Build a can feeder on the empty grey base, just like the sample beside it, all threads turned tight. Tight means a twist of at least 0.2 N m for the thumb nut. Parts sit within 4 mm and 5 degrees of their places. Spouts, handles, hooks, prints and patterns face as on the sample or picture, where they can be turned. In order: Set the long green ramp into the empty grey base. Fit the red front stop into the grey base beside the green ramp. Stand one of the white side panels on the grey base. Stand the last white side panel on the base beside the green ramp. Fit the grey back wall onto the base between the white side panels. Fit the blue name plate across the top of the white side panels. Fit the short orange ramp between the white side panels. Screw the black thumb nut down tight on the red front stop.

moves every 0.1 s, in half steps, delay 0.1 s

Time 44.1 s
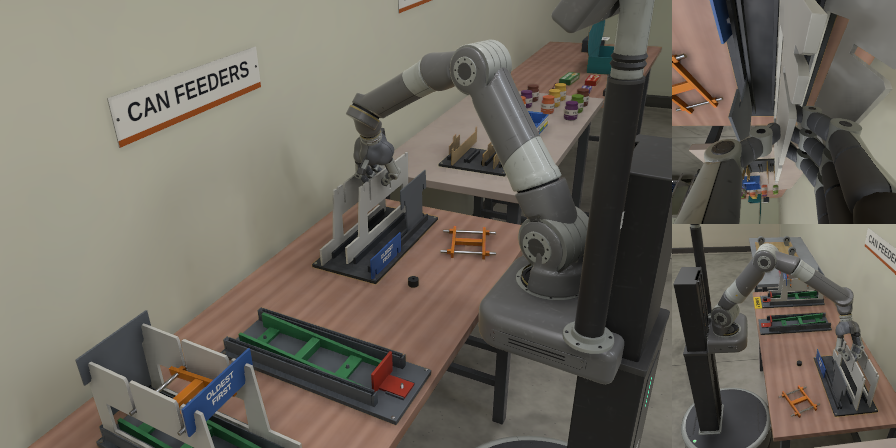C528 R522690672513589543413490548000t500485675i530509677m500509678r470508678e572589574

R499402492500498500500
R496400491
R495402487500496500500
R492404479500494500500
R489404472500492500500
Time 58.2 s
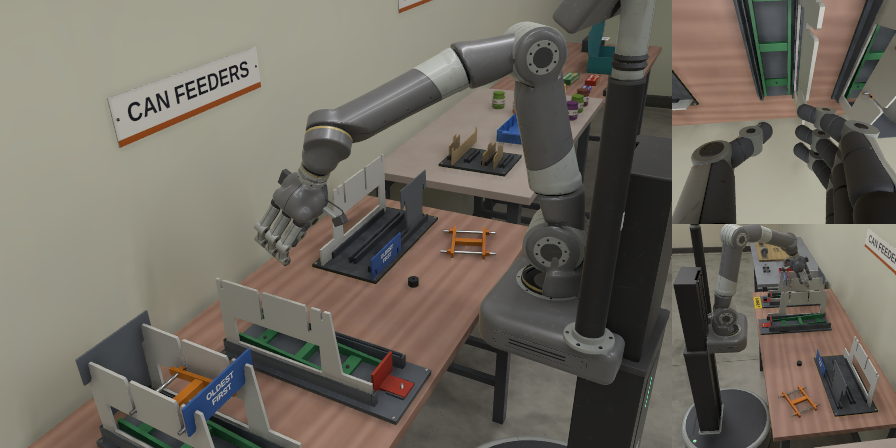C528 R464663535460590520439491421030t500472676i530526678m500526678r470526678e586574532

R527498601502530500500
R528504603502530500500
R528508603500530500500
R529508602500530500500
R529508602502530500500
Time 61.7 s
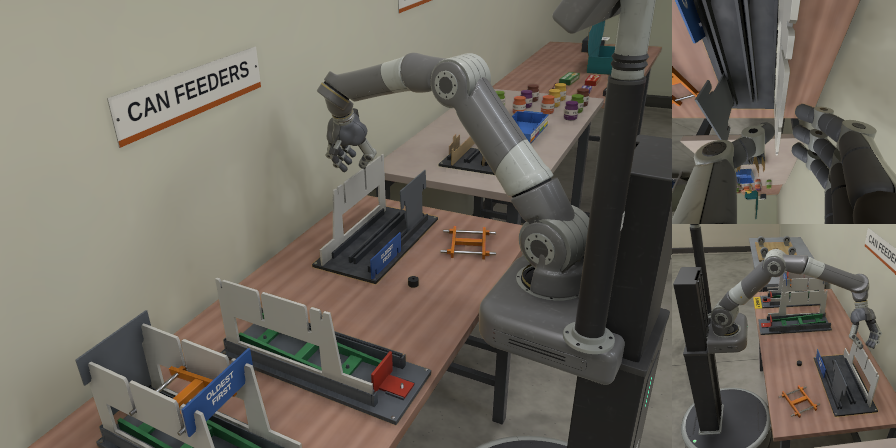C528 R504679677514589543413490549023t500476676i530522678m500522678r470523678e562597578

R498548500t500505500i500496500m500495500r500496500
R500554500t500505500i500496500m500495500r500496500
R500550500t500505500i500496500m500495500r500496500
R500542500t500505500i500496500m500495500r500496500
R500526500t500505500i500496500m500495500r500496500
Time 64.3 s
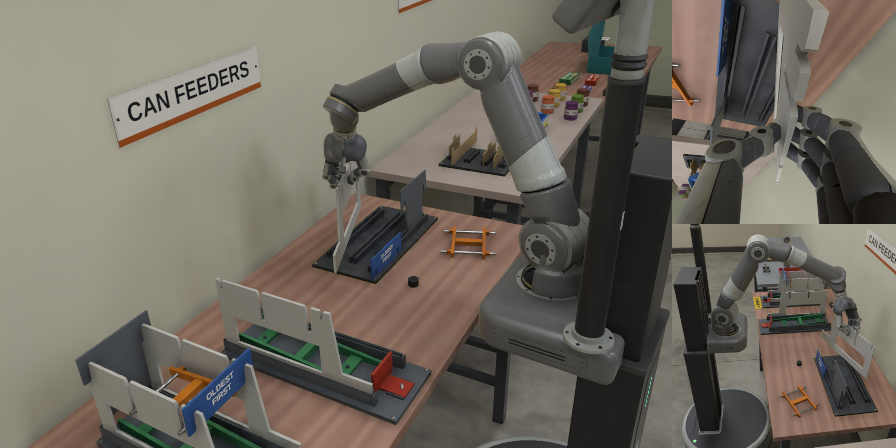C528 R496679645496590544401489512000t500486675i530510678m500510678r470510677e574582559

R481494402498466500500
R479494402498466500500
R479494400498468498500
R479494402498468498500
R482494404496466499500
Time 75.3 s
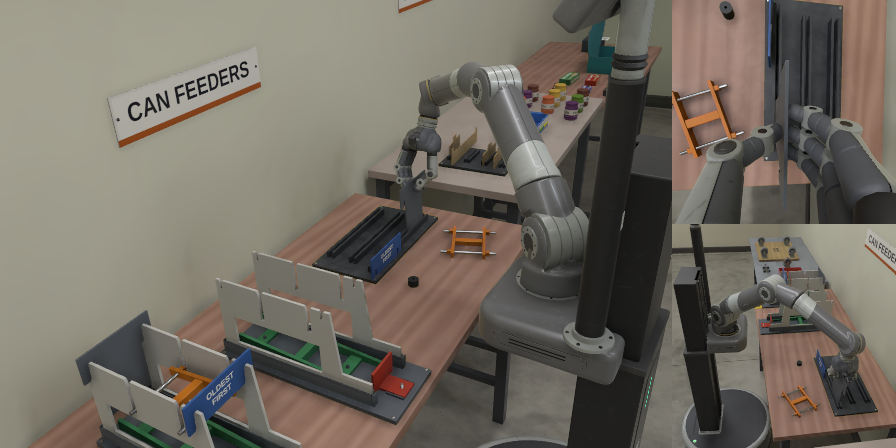C528 R548702680474594476418492556000t500487675i530510678m500510678r470509677e588610604

R498464498t500528484i500484493r500486494
R495444495t500527485m500484493
R489426486
R481418477r500485494
R466422462
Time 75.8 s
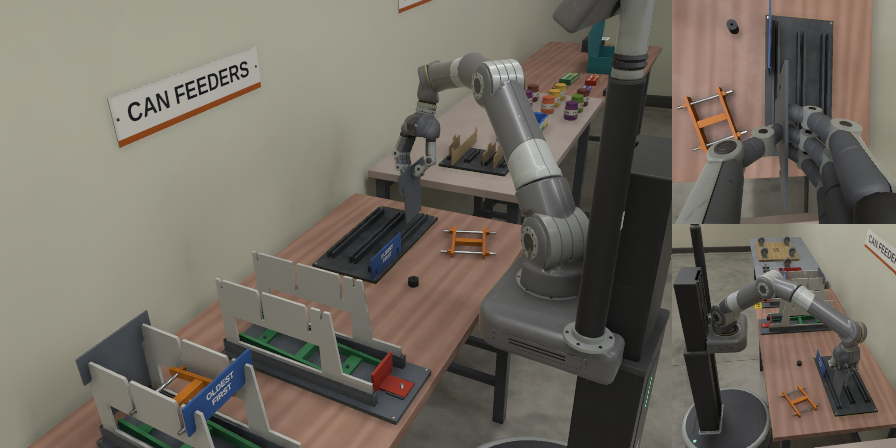C528 R546688678474594476418492556000t500488675i530509677m500509678r470509677e588606601

R452436448
R441450438
R436462431500500500500
R435468425
R433472423
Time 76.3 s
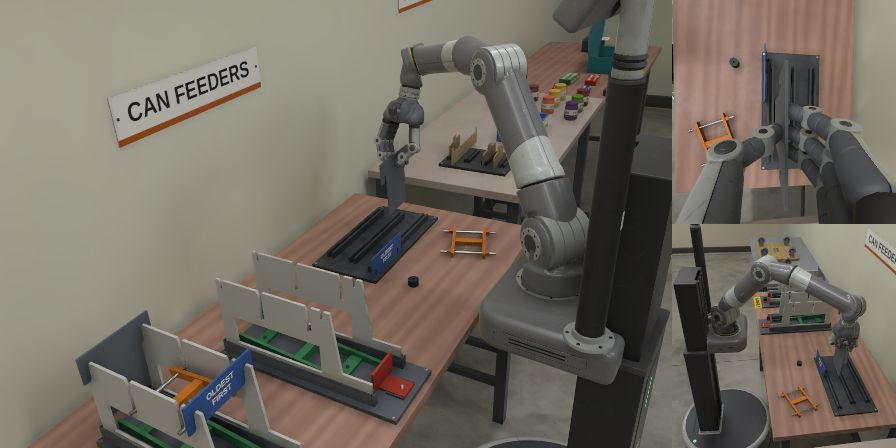C528 R531673662474594477418491556000t500488675i530509677m500509678r470509677e585595589

R433474425
R431474426
R431472426
R433472423
R433472425500500502500
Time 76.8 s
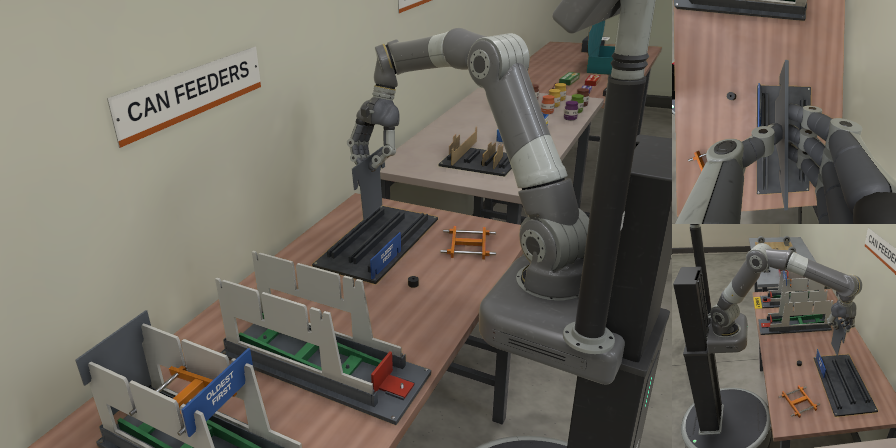C528 R512666641474594477418492556000t500488675i530509677m500509678r470509677e581587575

R433472425
R433474423
R431474426
R433474425
R433472425
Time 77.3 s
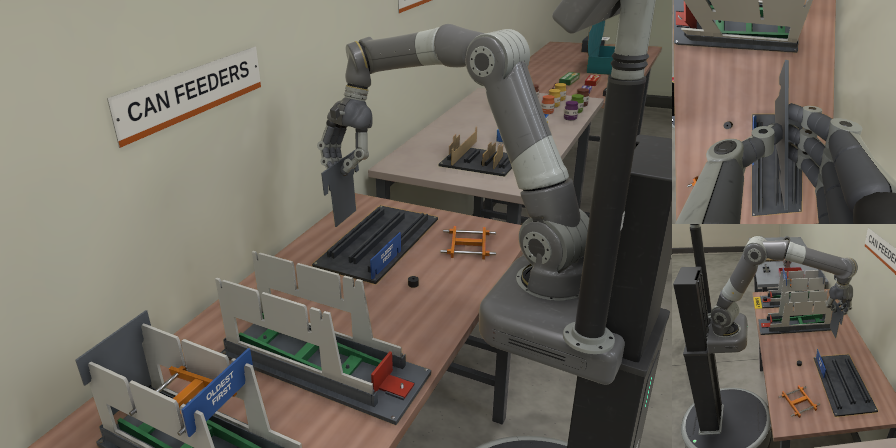C528 R493659620474594477418491556000t500488675i530509677m500509678r470509677e578583565

R433472425
R431472426
R431472426
R433474423500500502500
R433474423
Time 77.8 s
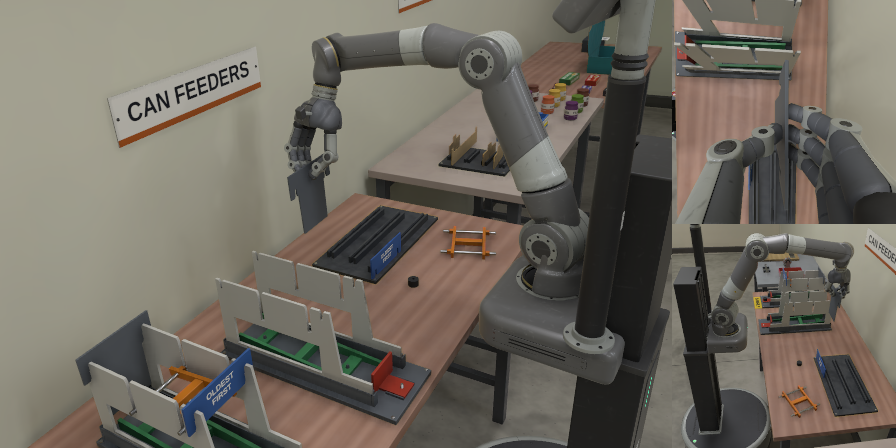C528 R474651599474594477418491556000t500488675i530509677m500509678r470509677e573582559

R433474425
R433474427
R433472425
R433472423
R431474424500500502500
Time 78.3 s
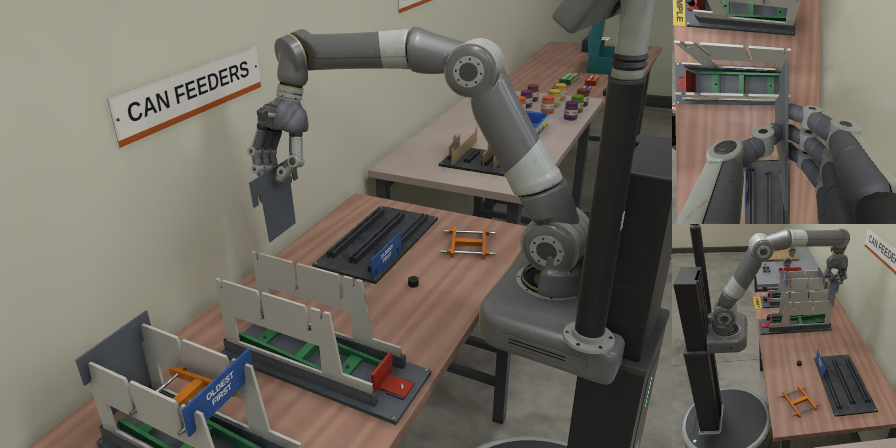C528 R455644578474594477418491556000t500488675i530509677m500509678r470509677e564584555

R433480427
R436486429
R441504436
R451524446
R467538464
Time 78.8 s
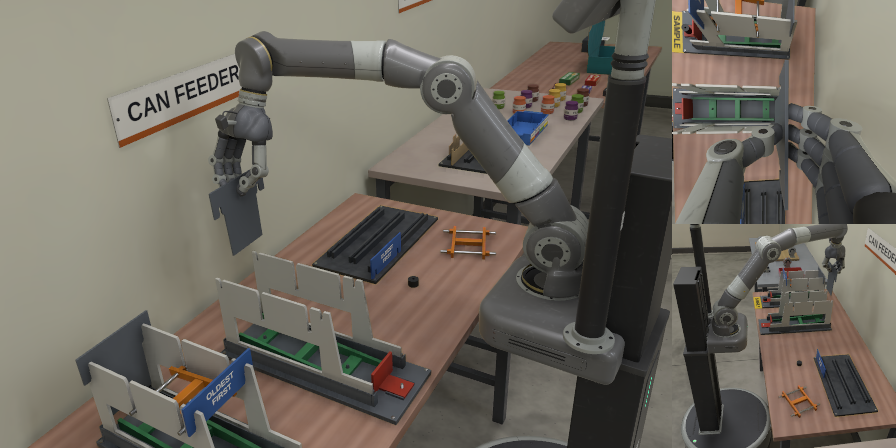C528 R437642559474594478418490556000t500488675i530509677m500509678r470509677e551591551

R482542479
R494530491i500486494r500485493
R500514498
hold
R500500502
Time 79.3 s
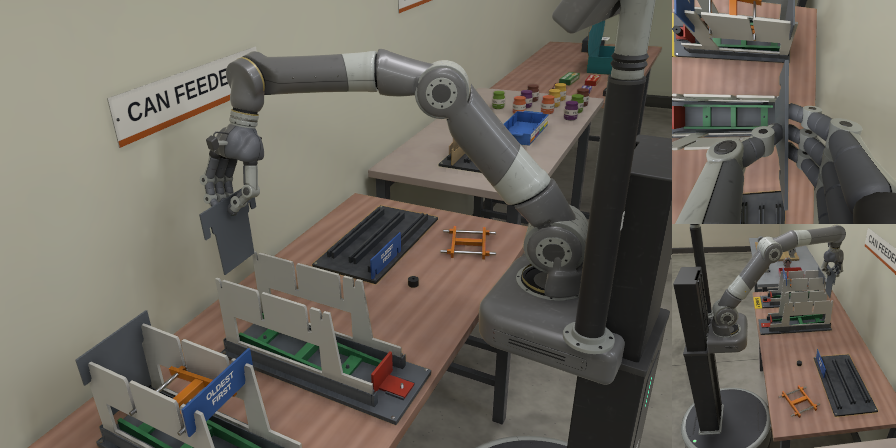C528 R433650555473594477418490556000t500488675i530509677m500509678r470509677e548593550

hold
hold
R502510500
R502524500
R502546502502500502500
R502566502
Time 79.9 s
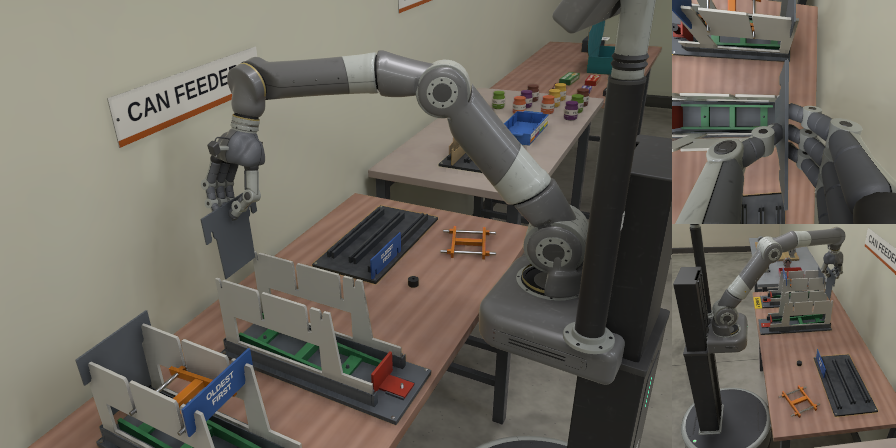C528 R433654555473594478418489556000t500488675i530509677m500509678r470509677e549592550

R502576500500500502500
R500578500500500502500
R502572500
R502562500502500502500
R502548502
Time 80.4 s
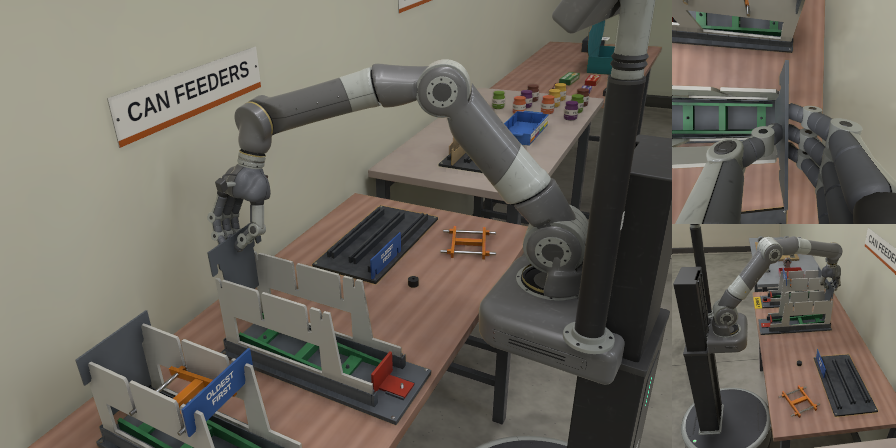C528 R433673555472594479418488556000t500488675i530509677m500509678r470509677e549592551

R502538502500500502500
R500530502
R500526500
R502524500
R502520500
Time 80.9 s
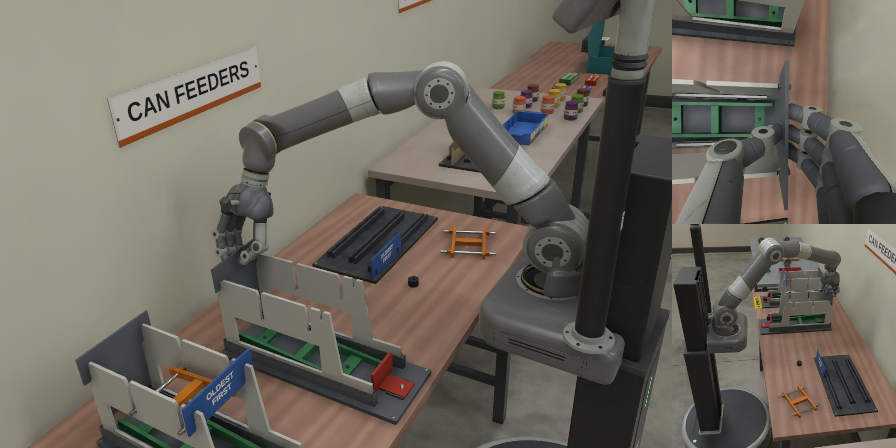C528 R433684555471593479418487556000t500488675i530509677m500509678r470509677e548594552

R500518502
R498518500
R500512500
R500506502
hold
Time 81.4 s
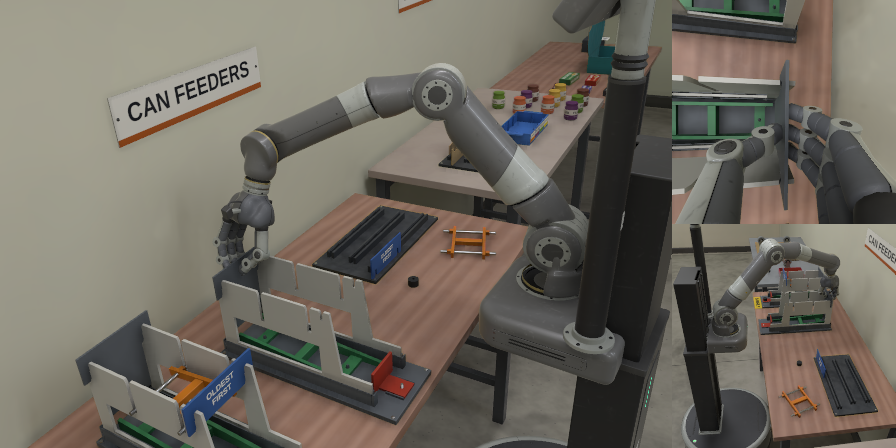C528 R434689555471593479418487556000t500488675i530510677m500509678r470509677e547594552

hold
R498504500
hold
Rt500520490i500489496m500487495r500488495
Rt500507497i500496498m500496498r500496498
R498500500t500499500i500501500m500501500r500501500
R500496500t500498500i500502500m500502500r500502500
R500488500t500498500i500503500m500503500r500503500
R502466502t500497500i500504500m500504500r500504500
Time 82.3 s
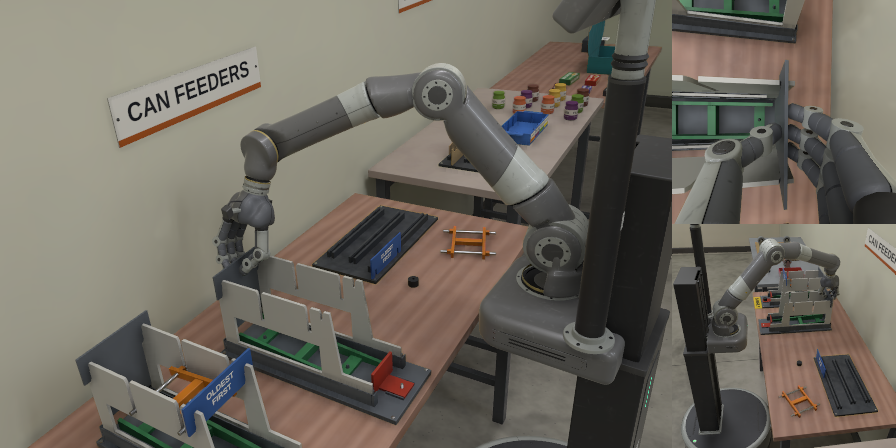C528 R434688555471593479418487556002t500486675i530511678m500511678r470511678e547594553

R505444505t500487500i500513500m500513500r500513500
R514428512m500512500
R524424522t500492500
R544438537502500498500
R558462550
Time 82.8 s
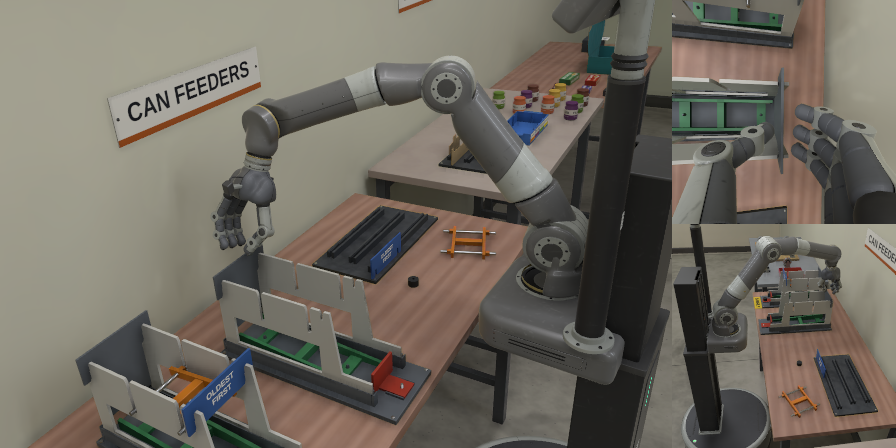C528 R437673558470593479418486556026t500474675i530523678m500523678r470523677e552590551

R568492558m500501500
R575514563500500498500
R577530565501500496500
R575536565
R575538565502500498500
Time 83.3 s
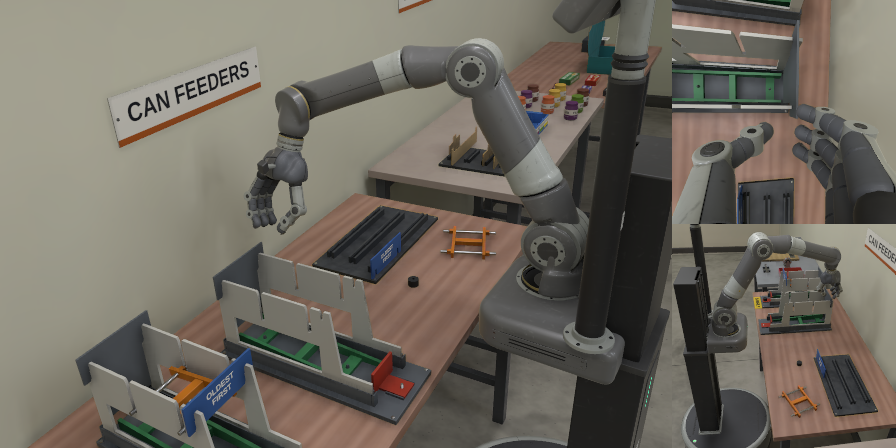C528 R456672574472594480418487556028t500473675i530525678m500525678r470524677e565583553

R575540563502500498500
R575540563502500498500
R575540563502500498500
R575538565502500498500
R575538565501500496500
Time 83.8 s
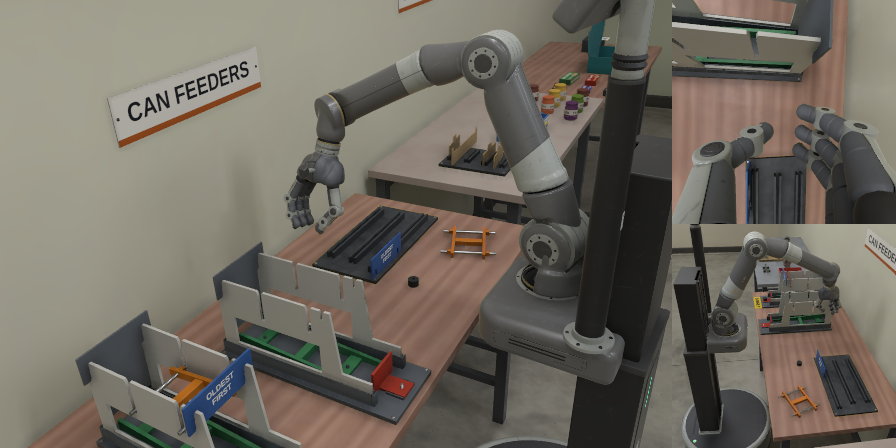C528 R477683591473594482418487556028t500473675i530525678m500525678r470524677e574581556

R575540565
R575542563502500498500
R575540563
R575538563504500497500
R575540565e518506529
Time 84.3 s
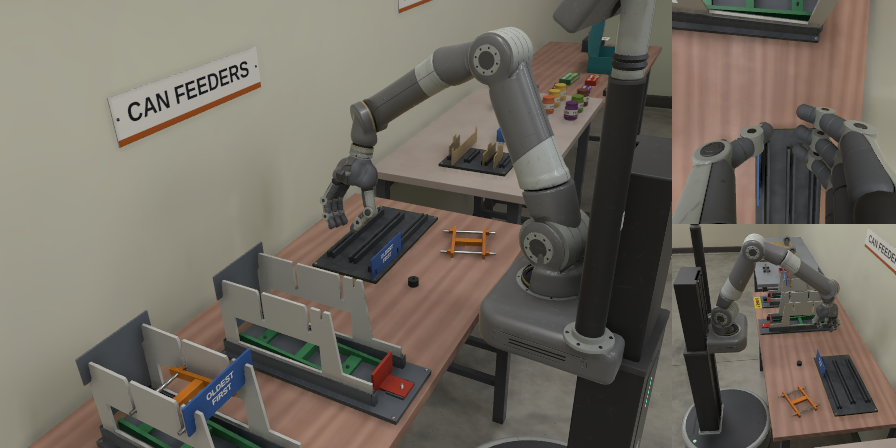C528 R496693607474595482418488556028t500473675i530525678m500525678r470524677e579581561

R575540563502502498500e517510535
R573544562502502498500
R563548553502500498500
R546548538
R529544525
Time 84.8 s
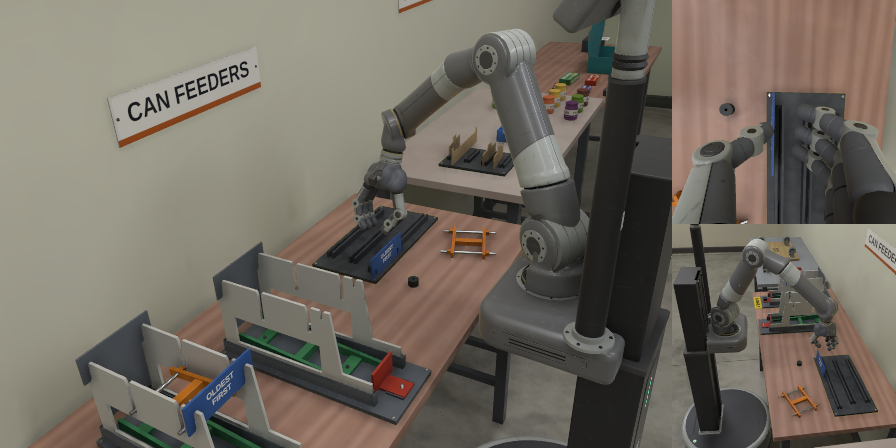C528 R518706626476596484418489556028t500473675i530525678m500525678r470524677e582584570

R515530513
R505514505
R502504500
hold
R500500500
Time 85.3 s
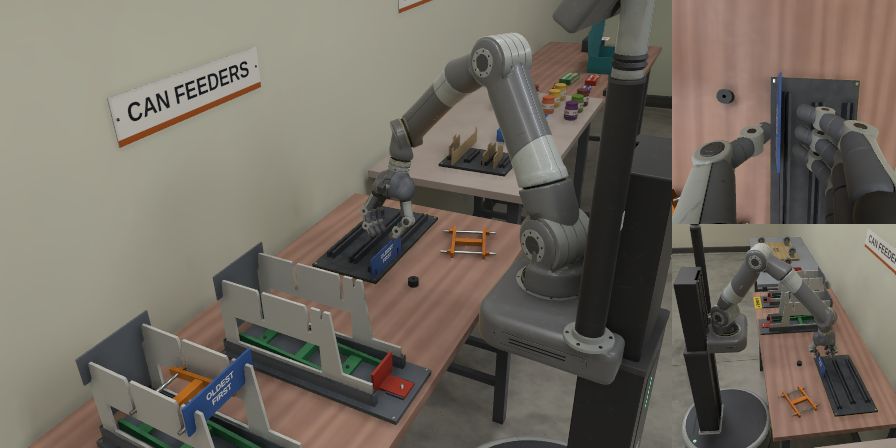C528 R522713629476596484418489556028t500473675i530525678m500525678r470524677e582586575

hold
Rt500503500i500497500m500496500r500497500
R500502500t500504500i500496500m500495500
R500506500r500496500
R500516500t500504500i500496500m500495500r500496500
R500526498t500504500i500496500m500495500
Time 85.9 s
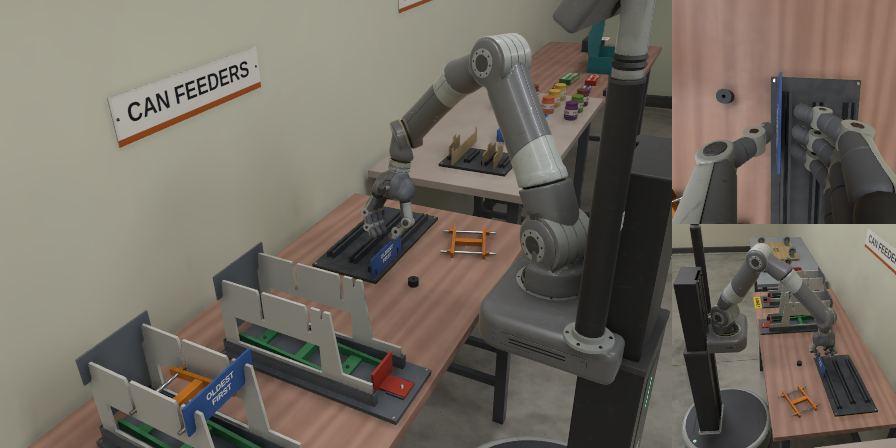C528 R522714630476596484418489556020t500477675i530521678m500520678r470521677e582587575

R500536498t500504500i500496500m500495500r500496500
R500538500t500504500i500496500m500495500
R500536500t500504500i500496500m500495500r500496500
R500530500502500500500t500504500i500496500m500495500
R502520498t500504500i500496500m500495500r500496500
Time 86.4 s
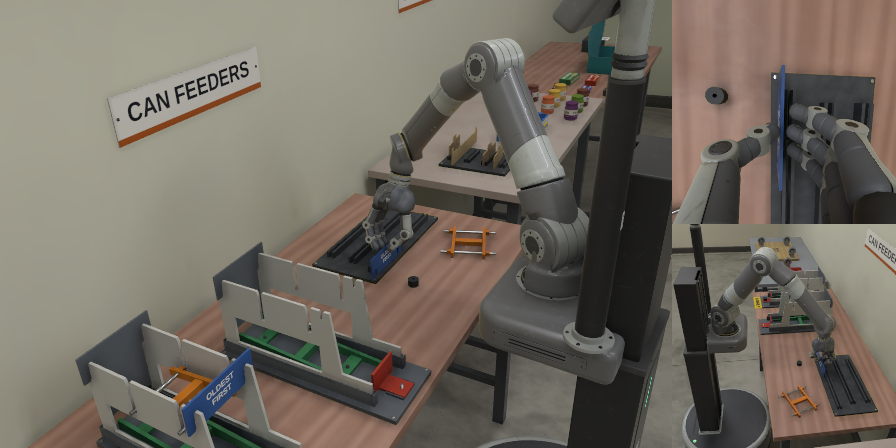C528 R522724629476596484418489556007t500483675i530515678m500513678r470515677e580590580

R500510500t500504500i500496500m500495500
Rt500504501i500496501m500496500r500496501
Rt500498500i500496500m500500499r500496500
Rt500498500i500495500m500500499r500496500
Rt500506498i500497499m500495499r500498499
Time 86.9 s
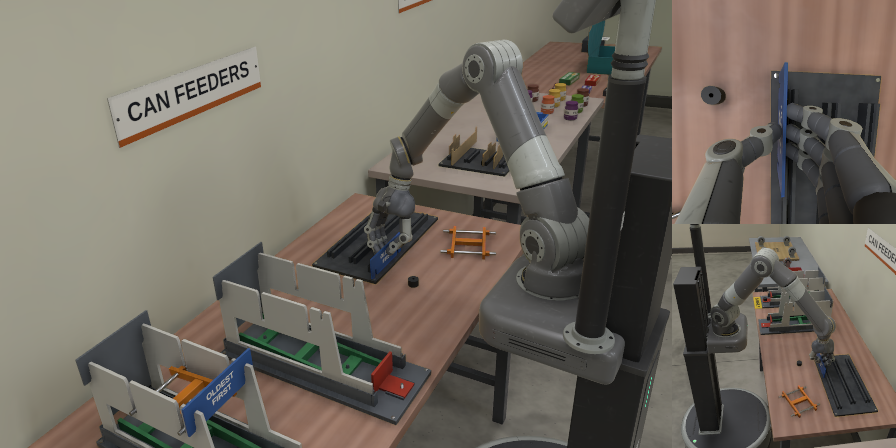C528 R522726629476596485418489556002t500485676i530510678m500510678r470510678e579591581

Rt500519492i500493496m500489496r500493496
R500496500t500529486i500488494m500485494r500488494
R500488500t500530483i500486493m500483492r500485493
R500464498t500529484m500482492
R499442496t500528484i500485493
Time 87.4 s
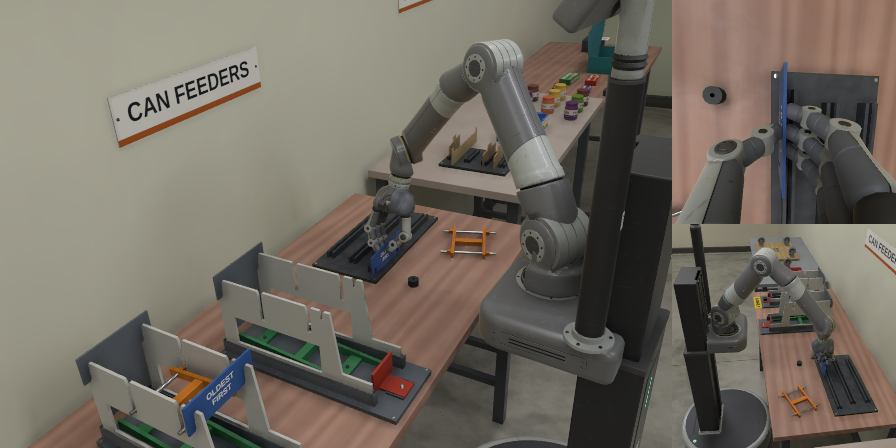C528 R522724629477596485418489556000t500488675i530509678m500509678r470509677e580591580

R499424492
R497412486
R493408475
R489410461
R484416448
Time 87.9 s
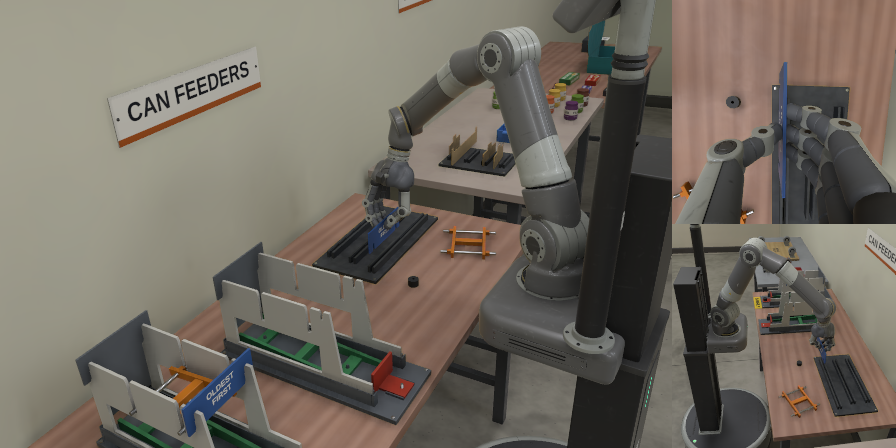C528 R521701625476596486418488556000t500488675i530509678m500509678r470509677e584582568

R482424438
R478436427
R476448417
R475458409
R472464406
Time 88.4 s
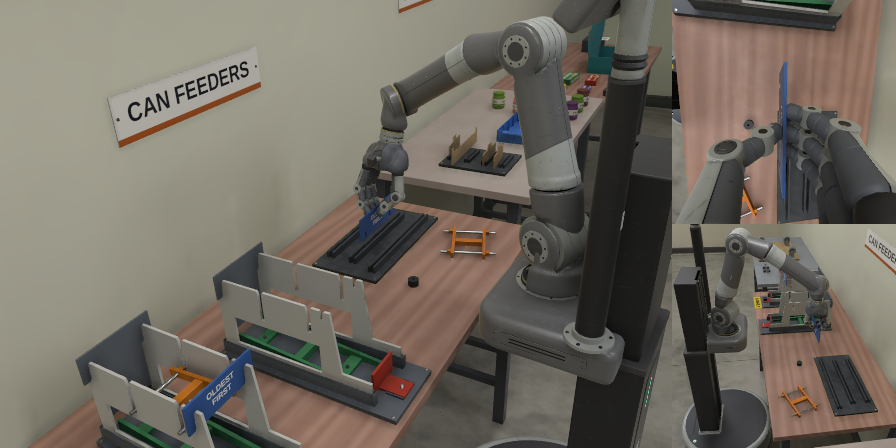C528 R515683605476596486418488556000t500488675i530509678m500509678r470509677e590575549

R472468404
R471472402
R471474402m500481491r500486494
R471474402
R471474402
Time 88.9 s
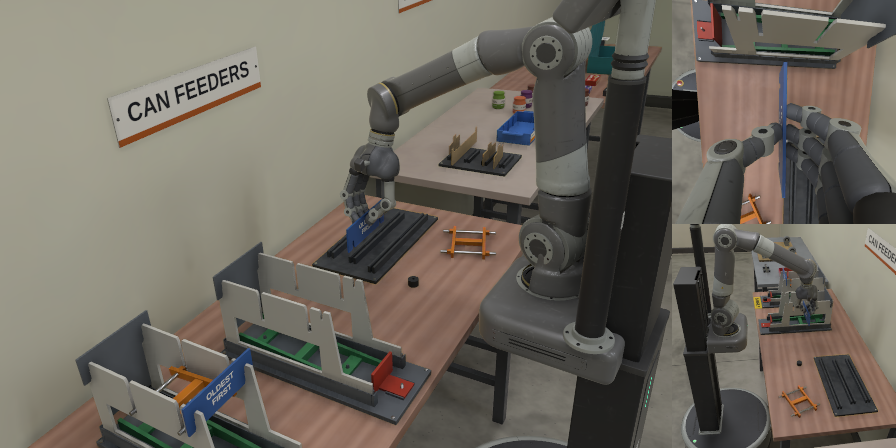C528 R507674578476596486418488556000t500488675i530509678m500509678r470509677e597572534

R471472402
R471472402
R471474402
R471474402
R471474402
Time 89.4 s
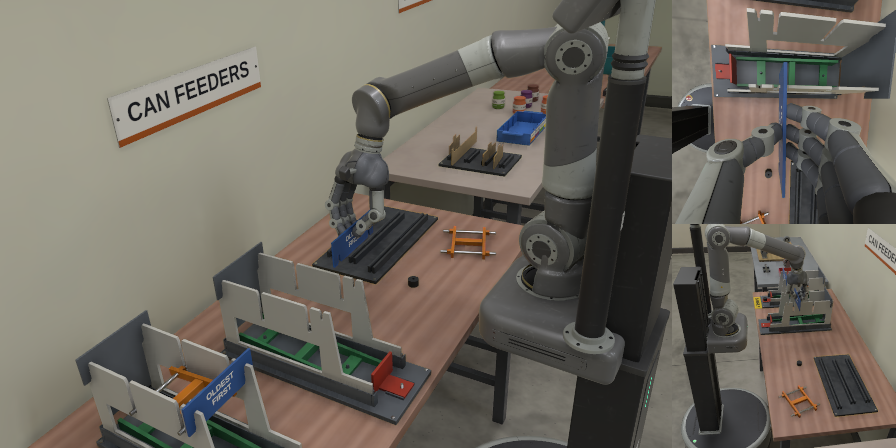C528 R499667550477596486418489556000t500488675i530509678m500509678r470509677e603572525

R472476404
R474484405
R476504415
R478524429500498500500
R487540452
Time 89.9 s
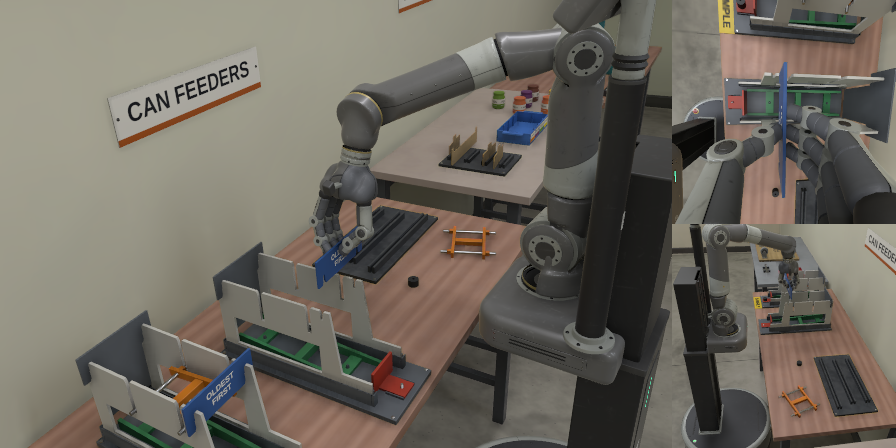C528 R492664525477596486418489556000t500488675i530509678m500509678r470509677e603572523

R493544473
R498530488498500500500
R500516498
hold
hold
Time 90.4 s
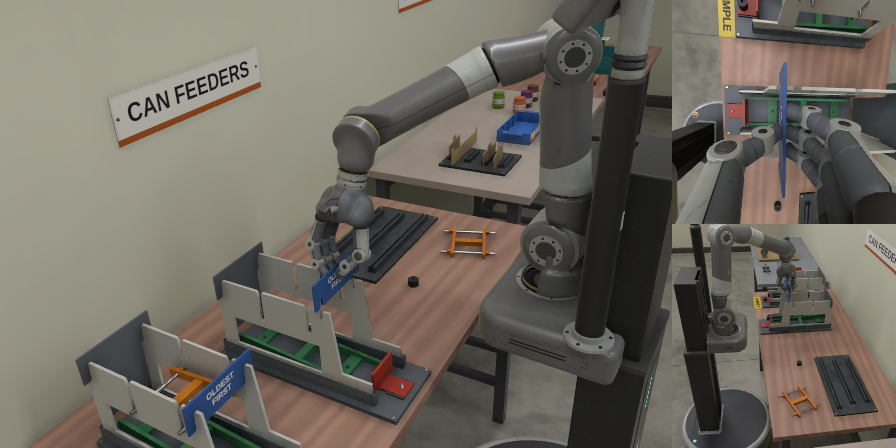C528 R490673519477596485417489555000t500488675i530509678m500509678r470509677e599572526

hold
R500502500i500486494m500480490
R500506500500500502500
R502514500498502502500
R502520500
R502524502
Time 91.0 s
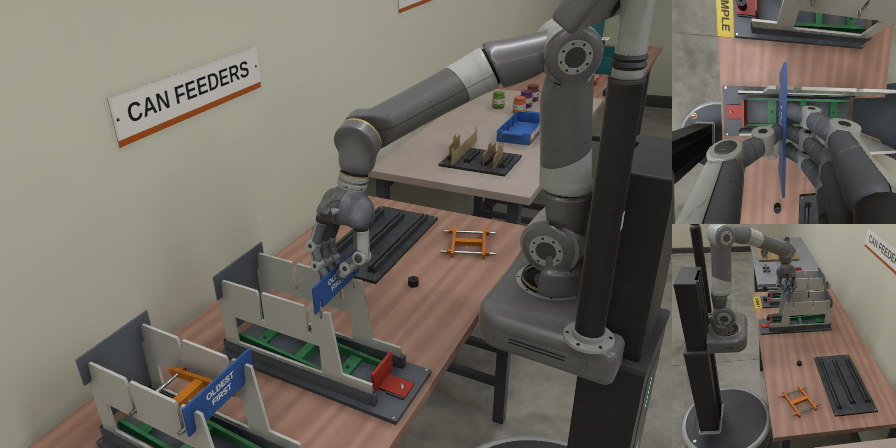C528 R490674519476596485418488556000t500488675i530509678m500508678r470509677e599572526

R500524500
R500524500
R502524500
R500522500
R500520500
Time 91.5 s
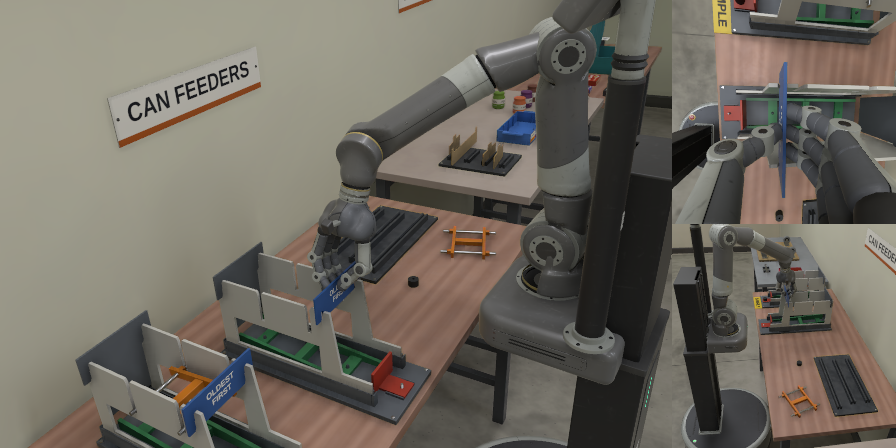C528 R490681519476596485418489556000t500488675i530509678m500508678r470509677e596572528

R500518500
R502516500
R500512500
R500508500
hold
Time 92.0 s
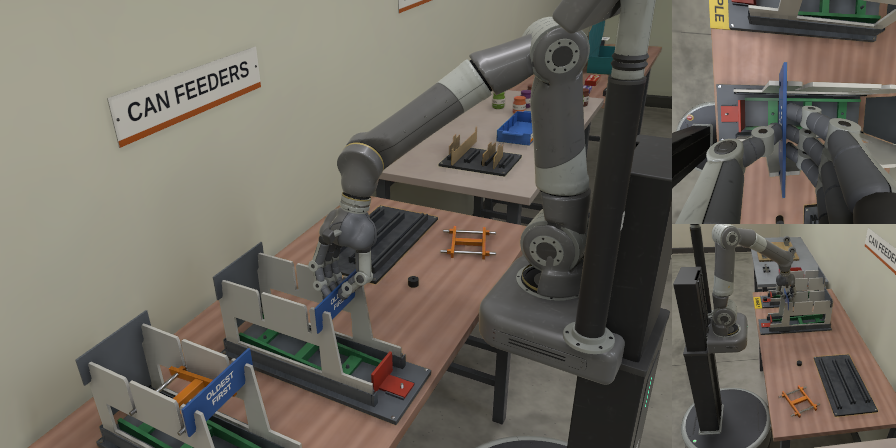C528 R490686519476596485418489556000t500488675i530509678m500508678r470509677e594572529

hold
Rt500522489i500493497r500492497
Rt500511497i500504502m500493497r500503502
Rt500482508i500535508m500525507r500534509
Rt500445508i500593494m500559506r500583500
Rt500426501i500597483m500570501r500600481
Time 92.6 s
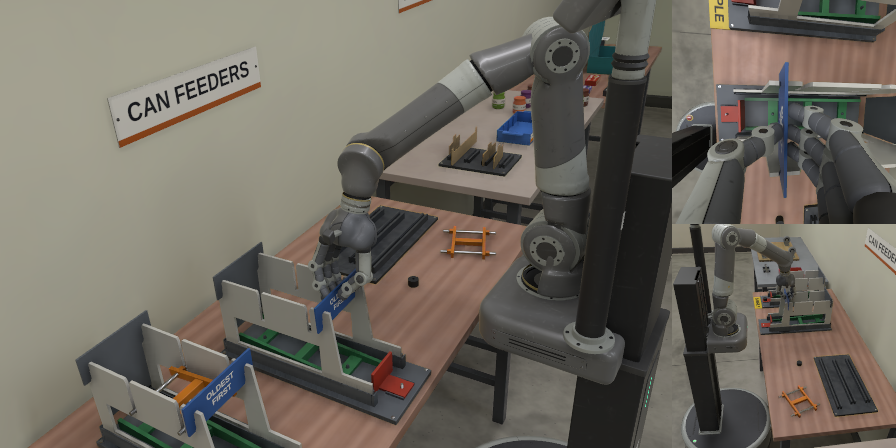C528 R491686519476596485418489556004t500487677i530519682m500513680r470518682e594572529

Ri500566478m500548496r500571476
Rt500466492i500528484m500530492r500531482
Rt500483495i500512491r500512491
Rt500490497i500510492r500511491
Rt500498498i500507494m500498499
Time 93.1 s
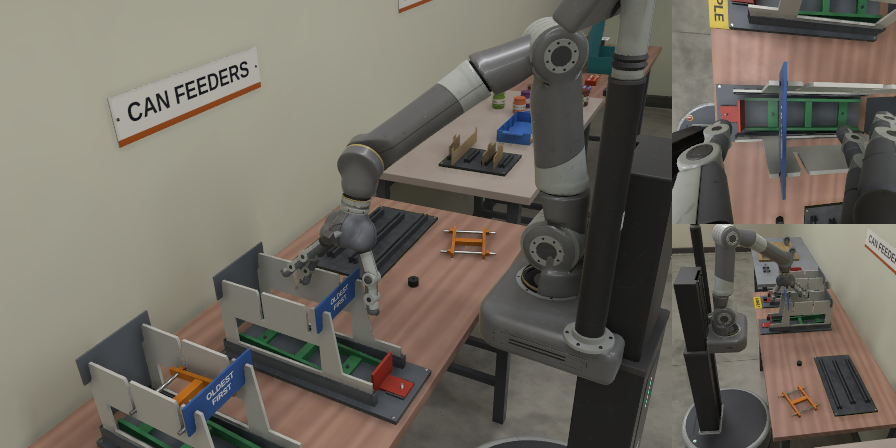C528 R490686519476596485418489556146t500415679i530616664m500585680r470615665e594572529

R500494500t500509499m500489500
R500488502m500488500
R505470505t500509498m500489499
R510456512502504500500t500508499m500490500
R522458530502508500500t500507499m500489500
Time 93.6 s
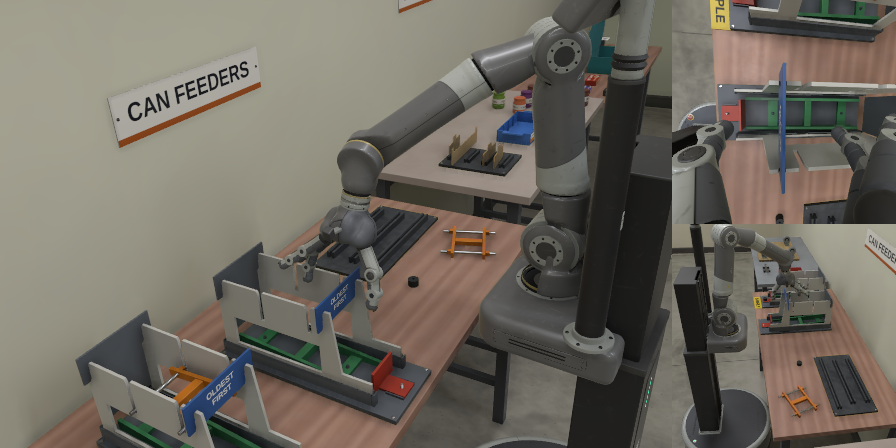C528 R491683520476596485418489556133t500420677i530624657m500575678r470625657e596572528

R534470549502512498500t500507500m500488500
R545492567501518496500t500507500m500489500
R553514575503520495500t500508500m500489500
R556526579503520495500t500508500m500488500
R556528581503520495500t500509500m500488500e516502479
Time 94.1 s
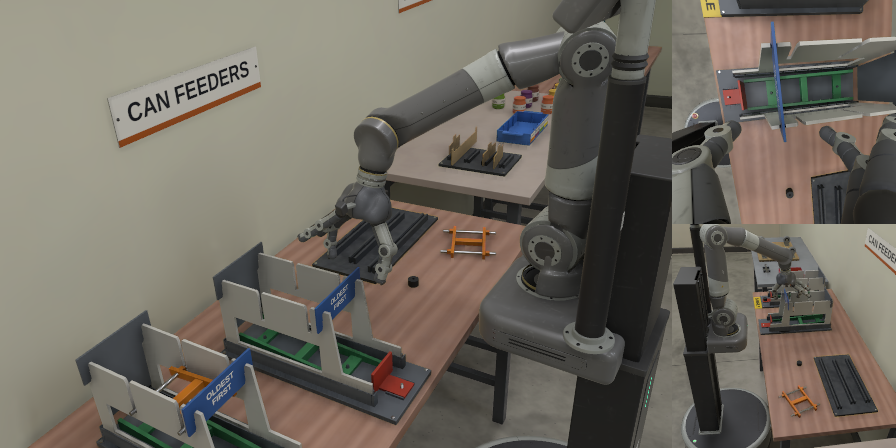C528 R501678534476597490426489566105t500430676i530625657m500558678r470625657e606572521

R558528581503522495500t500509500m500488500
R558528579503522495500t500509500m500488500
R556528579503520495500t500510500m500488500
R556528581505520495500t500510500m500488500
R556528581505522493500t500509500m500495500
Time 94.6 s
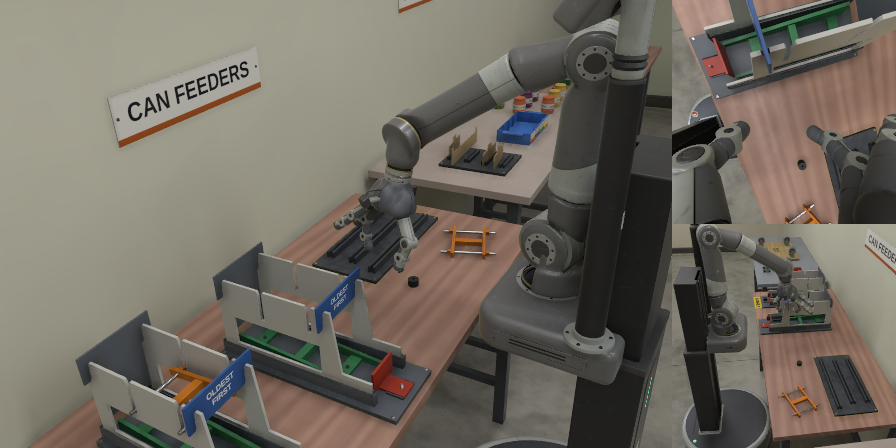C528 R517686557478597496440490580074t500442676i530625657m500540678r470625657e609573518

R556528579503522493500t500511500m500494500
R554530581503520495500t500512500
R556530581503520495500t500512500
R556528579503520495500t500512500
R554528581503520493500t500504499m500494499r500499501
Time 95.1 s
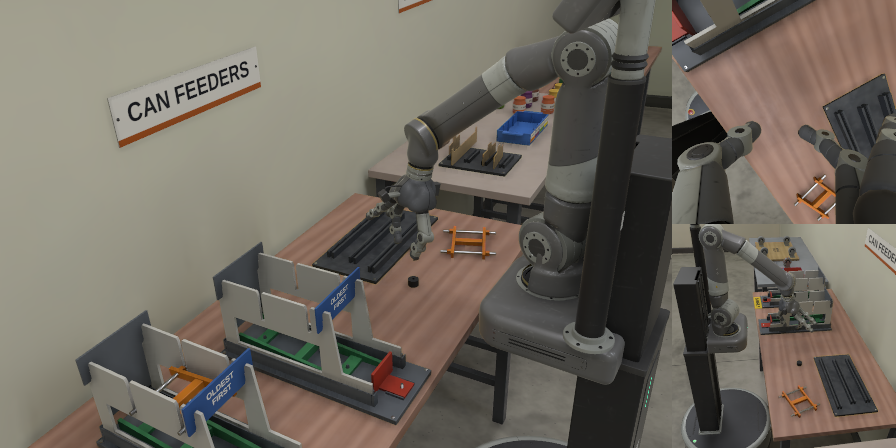C528 R533694579482598502457491590050t500458676i530625657m500531678r470625657e606572522

R556528581503522493500t500510497i500497503m500483495r500495504
R556528581503522495500t500503499i500500499m500498499r500499500
R556528581501522496500t500503500i500501499m500507501r500501499
R554528581501520494500t500500501i500502498
R554528581503520493500
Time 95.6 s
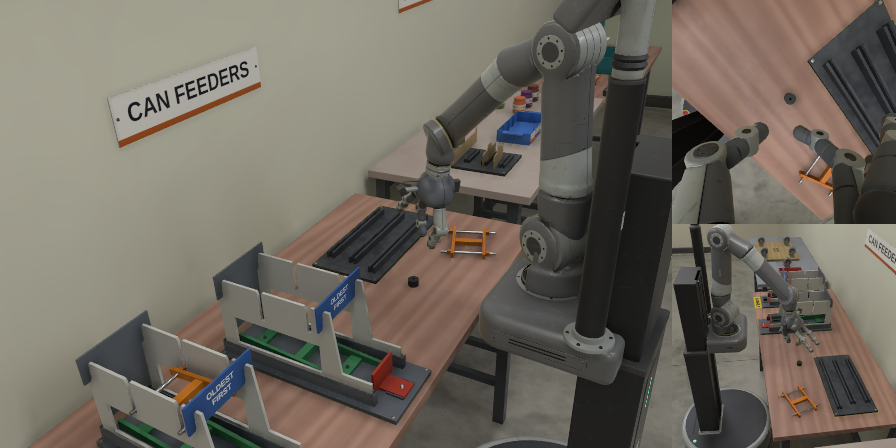C528 R549702601487599505476492597035t500467675i530624658m500525677r470623658e601572533

R554528581503522495500
R556528581501522496500
R554528581501520494500
R554528581501520494500
R554528581501520496500
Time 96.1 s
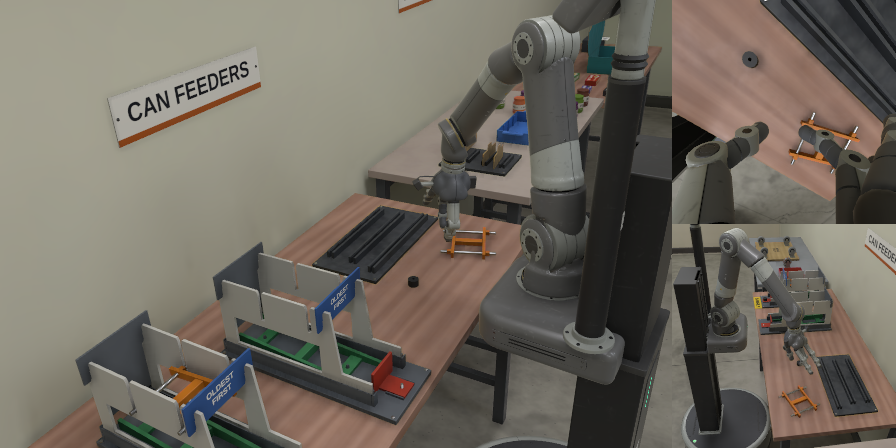C528 R564710624493600507495493600040t500467676i530624657m500530678r470624657e596575551

R556528581501520496500
R556528579501522494500e497526568
R551532576501520494500
R546538569501518496500
R534542551502512498500
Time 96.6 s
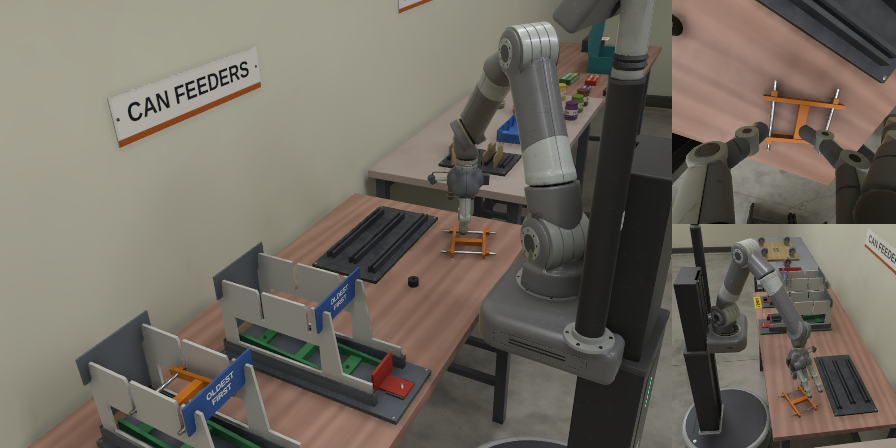C528 R580718646499600507515493599040t500467676i530625657m500531678r470624657e594582570

R520540533502508498500
R509526517
R501514506
hold
hold
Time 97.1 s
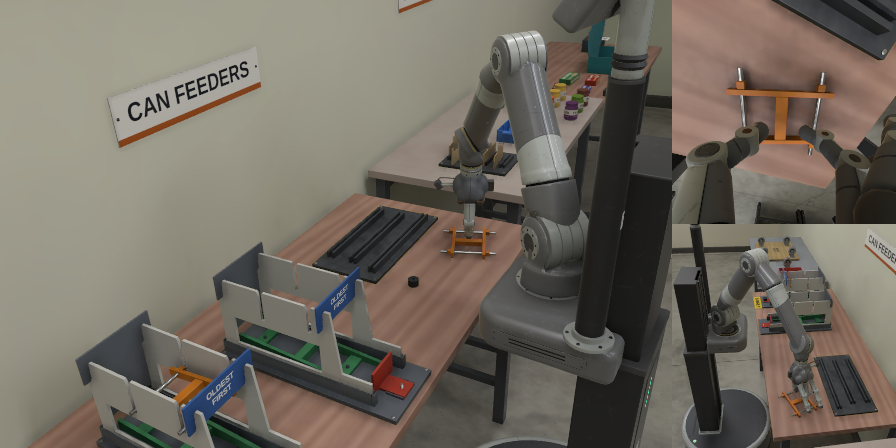C528 R586727654502600507522493597040t500467676i530625657m500531678r470624657e593588580

hold
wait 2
R500502500t500505500m500496500
R500508500
R500520500t500505500m500496500
R498530500t500505500m500496500
